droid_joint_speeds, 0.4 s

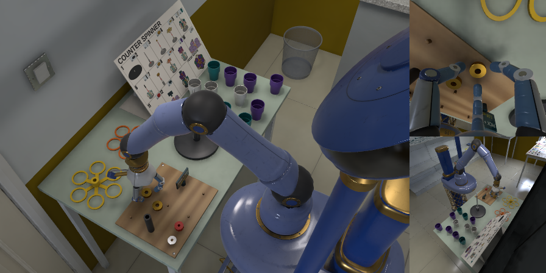R joints -23 35 -11 108 10 37 88, 492 111 34, 0 0 -100, 15 -99 1, 50, tips 0 -33 147, 29 17 147, -28 16 147. Torso joints 528. Base. Camera -27 550 1156, 33 -51 -79, -86 -51 -2

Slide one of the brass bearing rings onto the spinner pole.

[0.01, 0.05, 0.01, 0.00, 0.01, -0.05, -0.01, 0.65, 0.000, 0.004, 0.000, 0.000, 0.000, 0.000, 0.002, 0.000, -0.001, 0.000, 0.000, 0.000, 0.000]
